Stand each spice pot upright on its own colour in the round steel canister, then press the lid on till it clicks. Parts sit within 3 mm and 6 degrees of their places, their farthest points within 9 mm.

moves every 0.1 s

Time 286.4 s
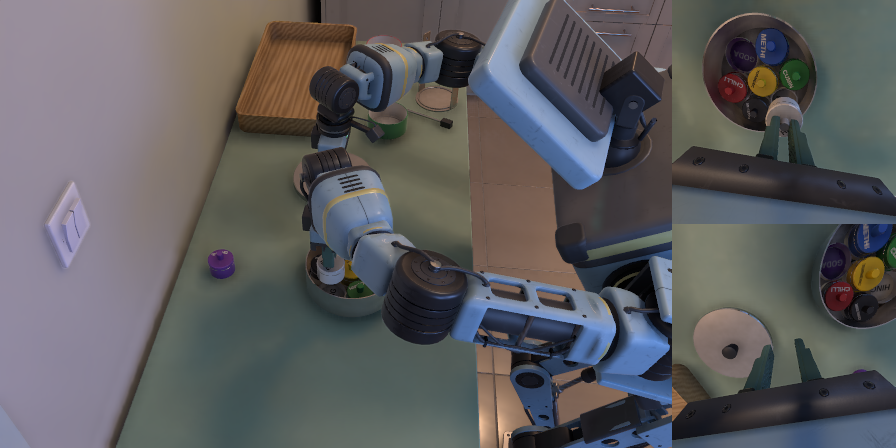C545 R497731511500600500485500401031e559687557 L494734458500600500485500401013e527673389

L500508500
L500515501
L501521501
L500524500
L500523500
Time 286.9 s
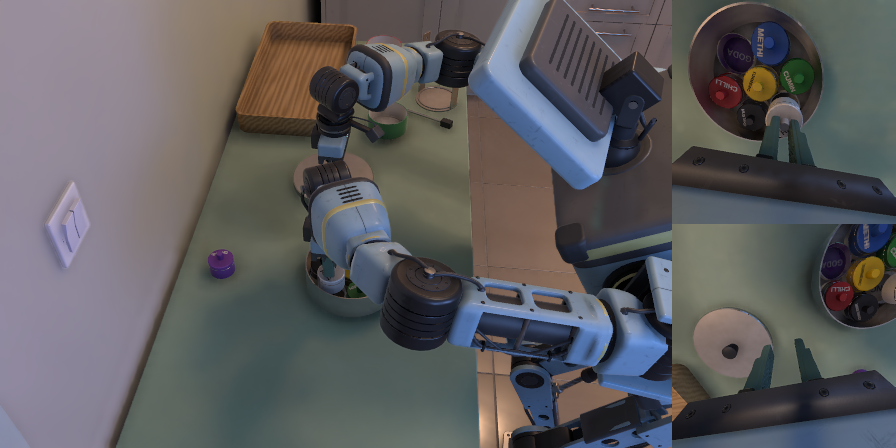C545 R497731511500600500485500401031e559687557 L494741458500600499485499401013e526678389

L500519500
L500514500
L500511500
L500507500e500501501
L500504500501500500517e500497501
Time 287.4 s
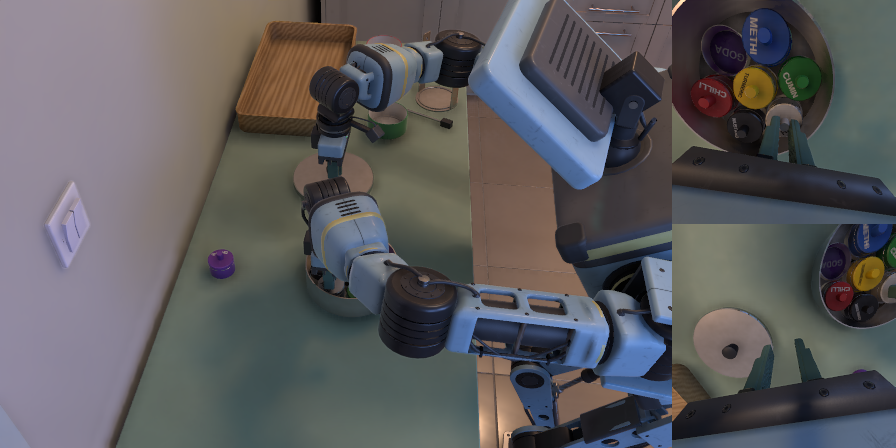C545 R497731511500600500485500401031e559687557 L494750458500600499485500401013e526682389

Le500500498
L501501500500500500500
hold
L500499500
L500494500
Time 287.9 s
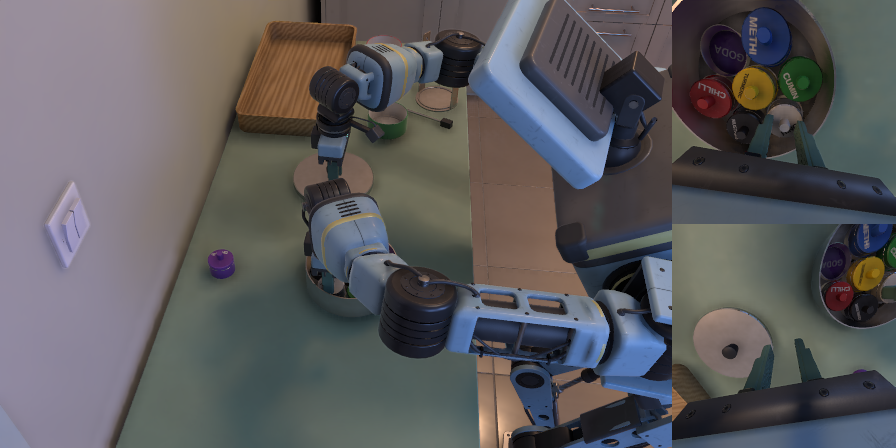C545 R497731511500600500485500401031e559687557 L494751458500600500485500401030e526682389

L500488500
L500480500
L500475500
Re500501500 L500474499e502484499
L500476500
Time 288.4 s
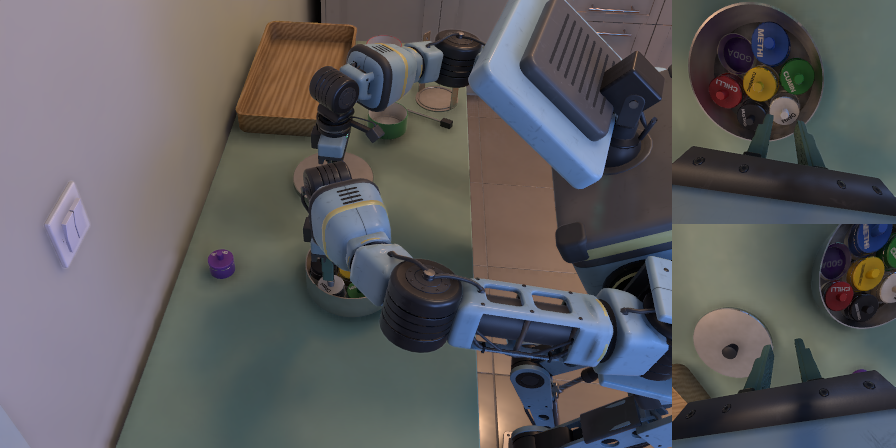C545 R497731511500600500485500401031e559687557 L495741458500600500485500401030e527676388

L500482500
L500488500
hold
hold
L500500500
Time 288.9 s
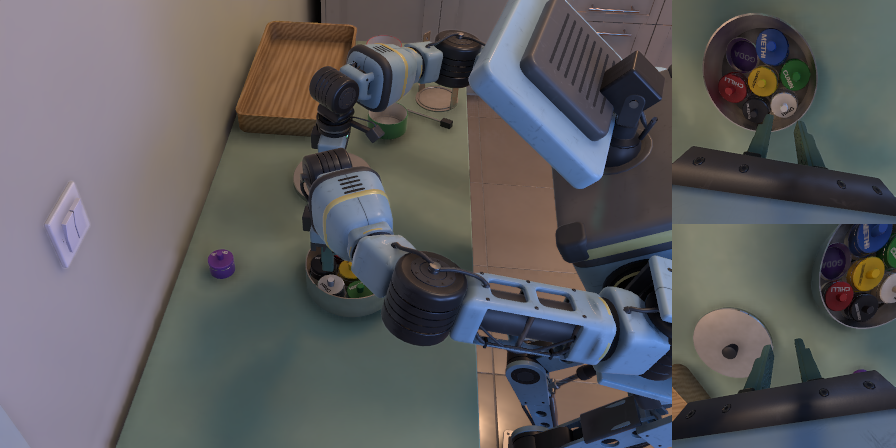C545 R497731511500600500485500401031e559687557 L494734458500600500485500401030e527673388

hold
B500500501
B502501509
B507504524
B511507540
B515510554
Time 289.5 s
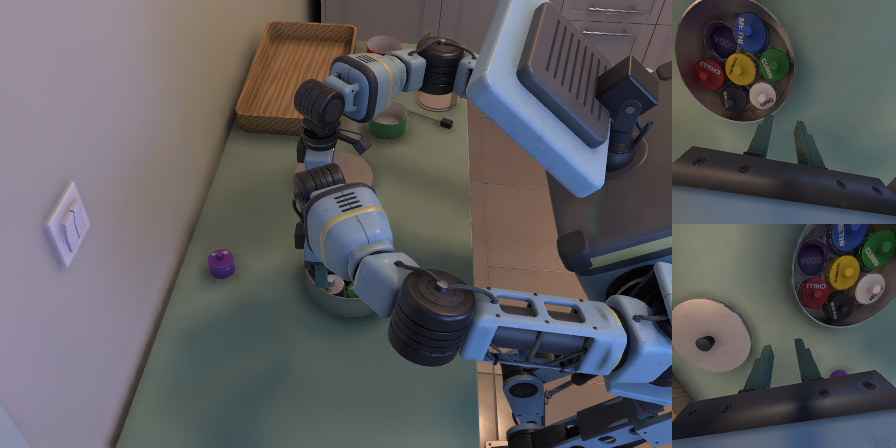C545 R488731497500600500494500400031e549687550 L490734444500600500494500400030e528673380

B517512563
B518513567
B518513566
B516511560
B514509551
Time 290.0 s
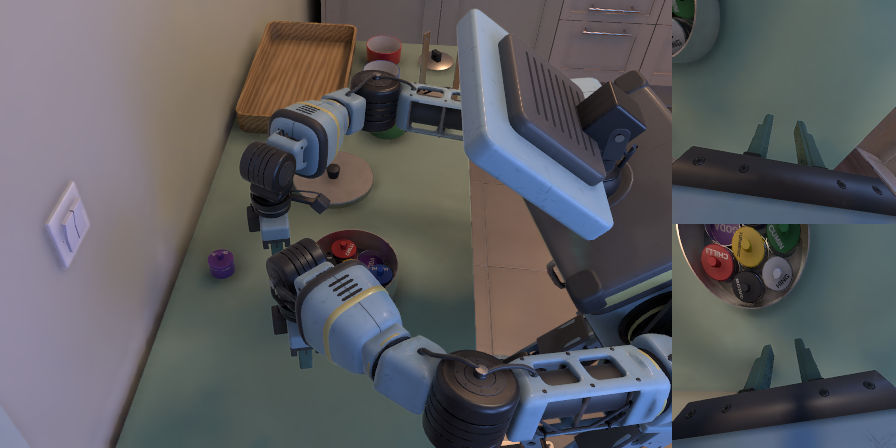C545 R470731453501600500518500402031e516687520 L485734402500600500518500402030e537673350

B510507538
B506504521
hold
hold
hold
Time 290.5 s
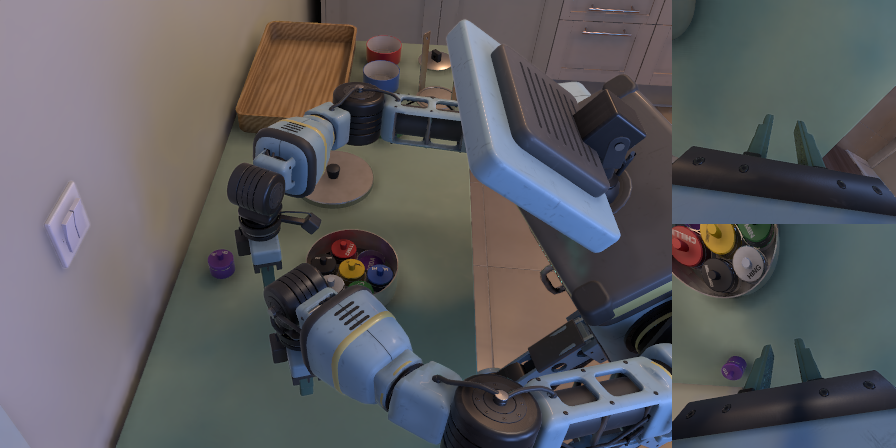C545 R468731444500600500523500403031e508687509 L485734394500600500523500403030e542673341

hold
hold
hold
hold
R495499506
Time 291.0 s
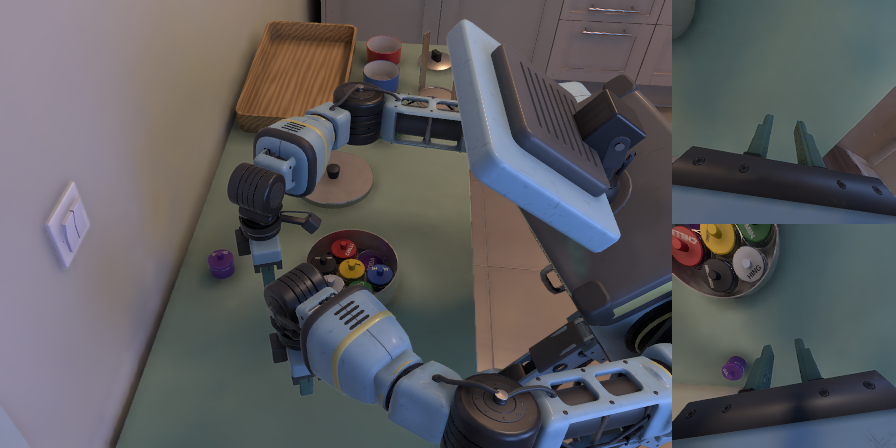C545 R468731444500600500523500403031e508687509 L485734394500600500523500403030e542673341

R489498513
R481498521
R475500528
R470503535
R467507539
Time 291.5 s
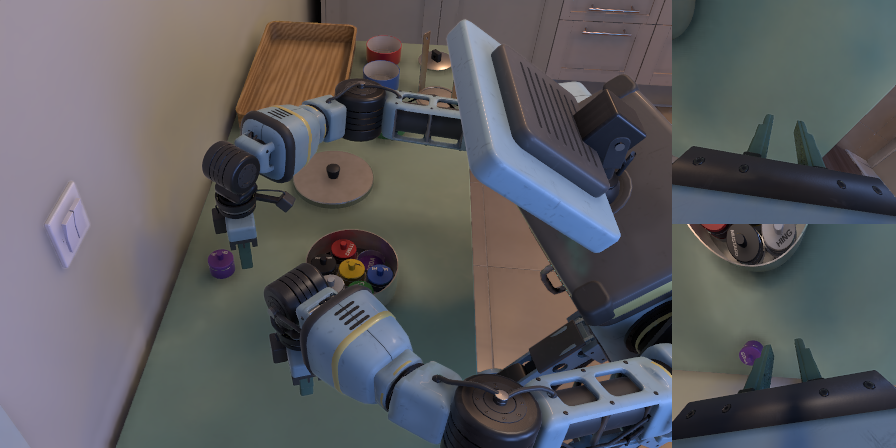C545 R454732459501600500523500403031e509688512 L485734393500600500523500403030e542673341

R466512538
R468518536e500504498
R474521530e500505497
R480521522e500507495
R487518514e499506495
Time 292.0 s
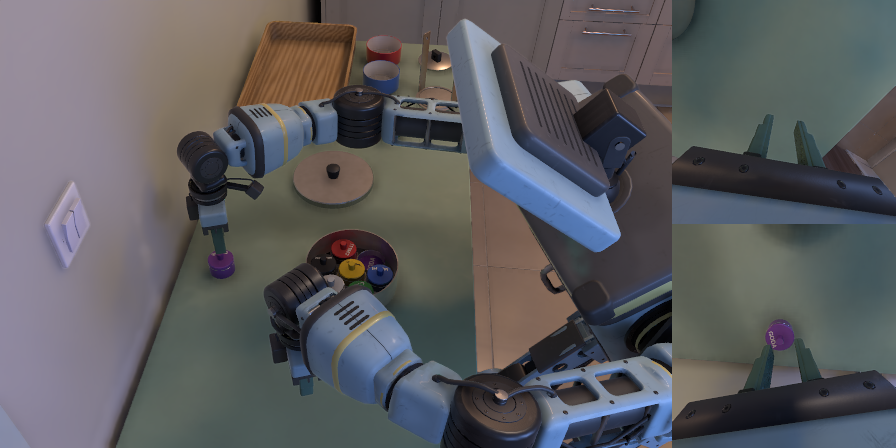C545 R440741475501600500523499403031e508691511 L485734393500600500523500403030e542673341

R492512509
R496506504
hold
hold
hold
R500507499
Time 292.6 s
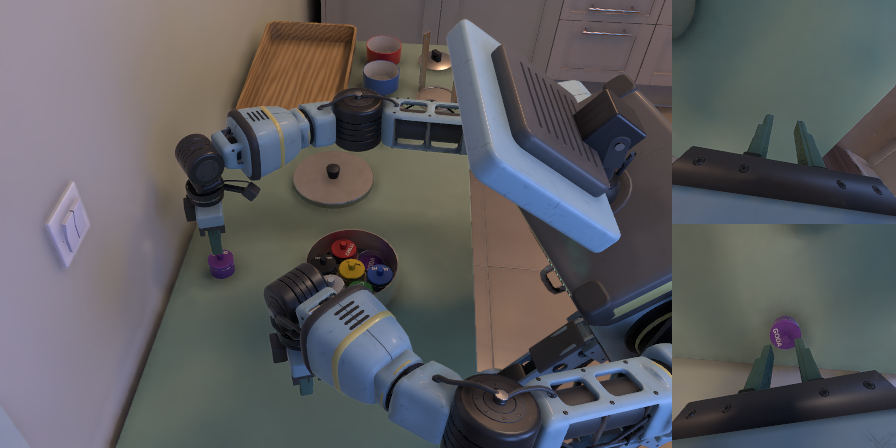C545 R439744476501600500523500403031e508691510 L485734393500600500523500403030e542673341

R501514497
R501517498
R500514499
R500511500
R500507500
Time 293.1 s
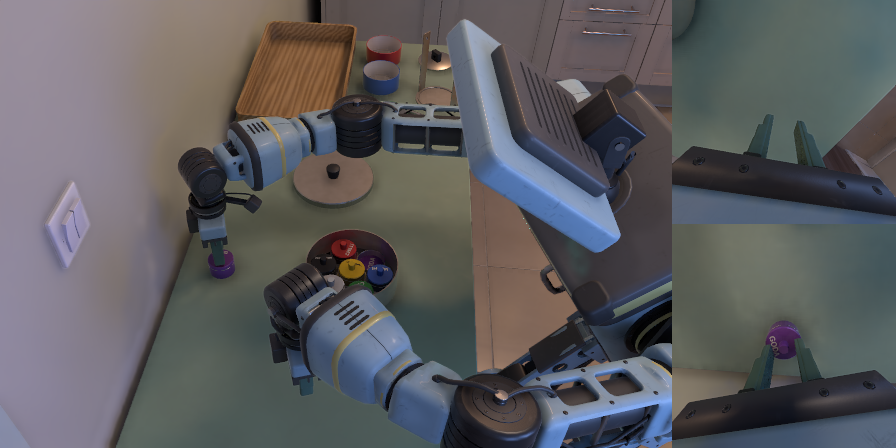C545 R439751475501600500523500403031e508695510 L485734393500600500523500403030e542673341

hold
hold
R500500500500500500480
hold
hold
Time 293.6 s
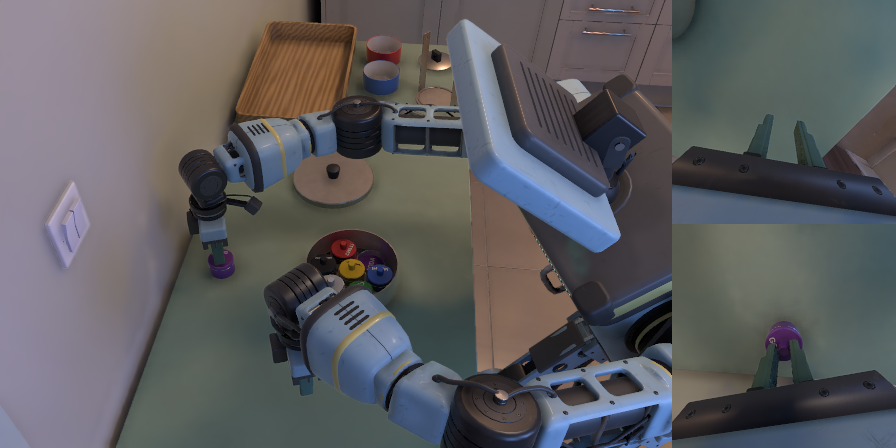C545 R439752475501600500523500403015e508696510 L485734393500600500523500403030e542673341

R500500500500500500495
R500499500
R500493500
R500484500
R503473500
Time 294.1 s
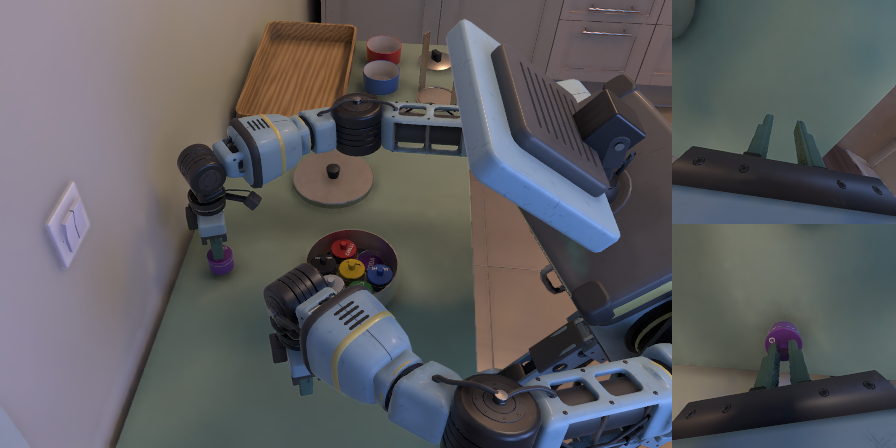C545 R439747475501600500523500403014e508694510 L485734393500600500523500403030e542673341

R509466500
R522466500
R535470501e512487537
R545480502
R550488502
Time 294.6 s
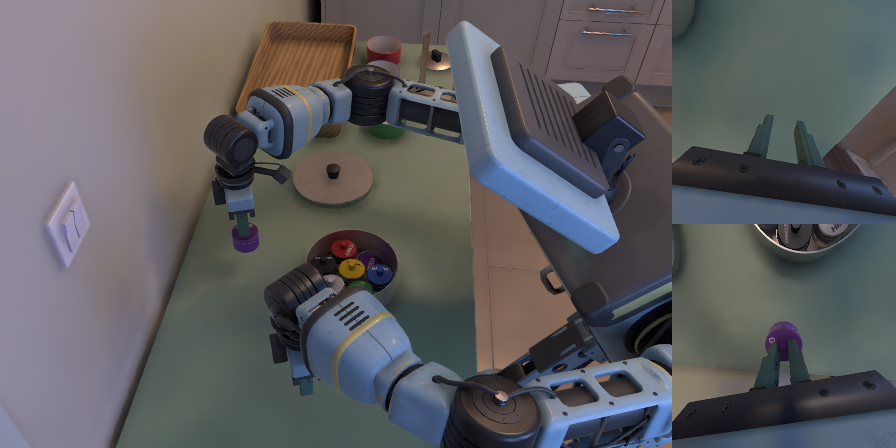C545 R456732476500600500523500403014e513688525 L485734393500600500523500403030e541673341

R551494501
R551498501
R552501502e519500530
R552502501
R552502501
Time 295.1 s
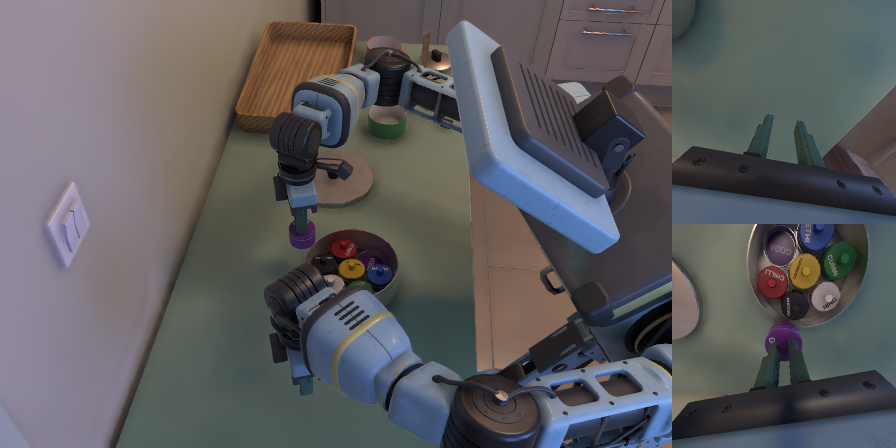C545 R484732477500600500523500403014e522689542 L485734393500600500523500403030e541673341

R552503501
R551504501500500500500
R550505501
R544505501e513499513
R536505501e510498509
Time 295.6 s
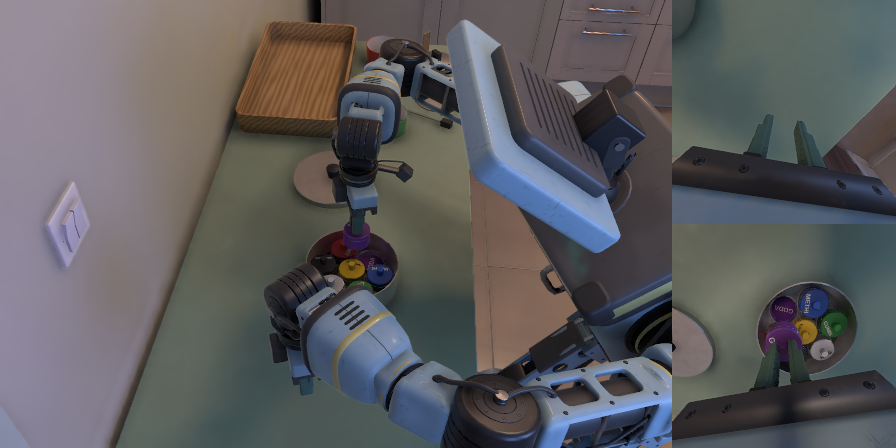C545 R509733478499600500523500403014e531690552 L485734393500600500523500403030e542673341

R525504500
R516502500
R508500500
hold
hold
hold
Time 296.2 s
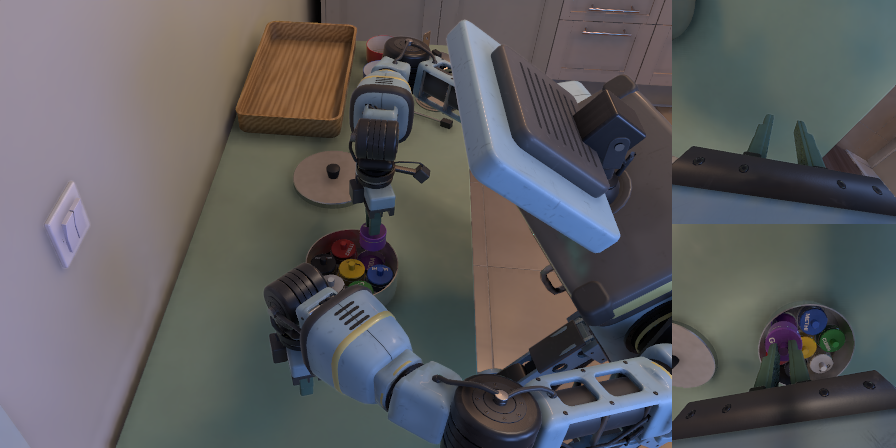C545 R515734479499600500523500403014e533690554 L485734393500600500523500403030e542673341

R499508499
R499516499
R500522500
R500524500
R500523500
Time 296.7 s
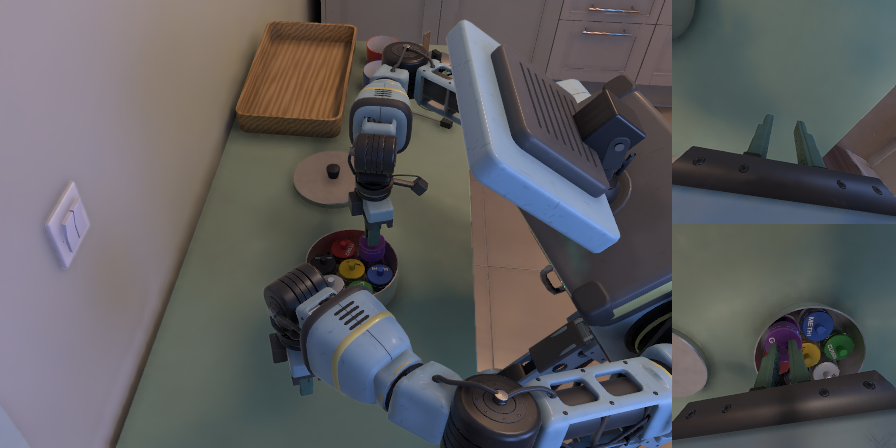C545 R515743478500600500523500403014e533693554 L485734393500600500523500403030e542673341

R500519500
R500514500
R500511500
R500507500
R500504500500500500517
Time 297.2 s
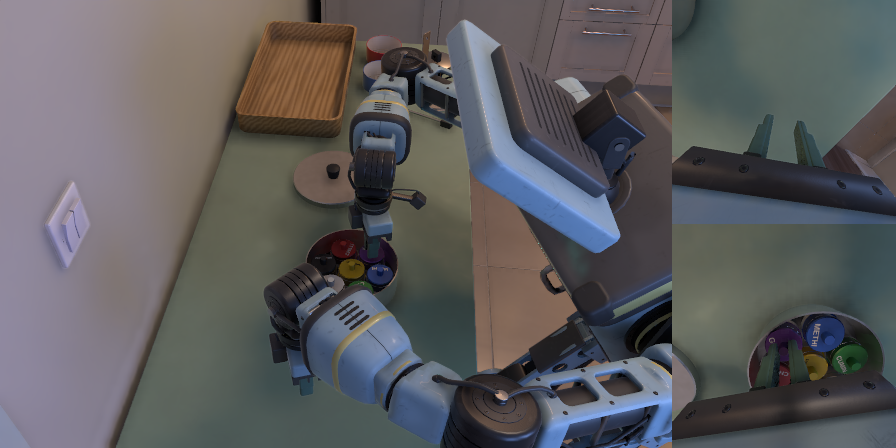C545 R515751478500600500523500403014e533696554 L485734393500600500523500403030e542673341

hold
hold
hold
R500499500
R500492500
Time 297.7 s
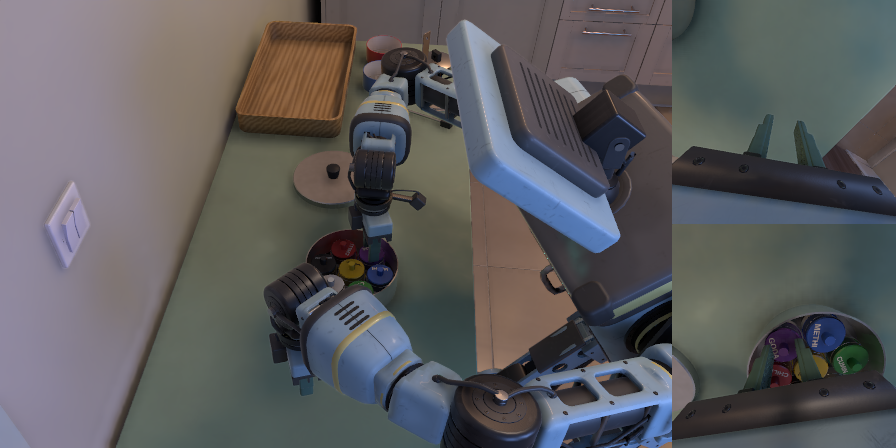C545 R515751478500600500523500403031e533696554 L485734393500600500523500403030e542673341

R500485501
R498478508
R495474517e512487511
R491479531e523487518
R488488542500500500522
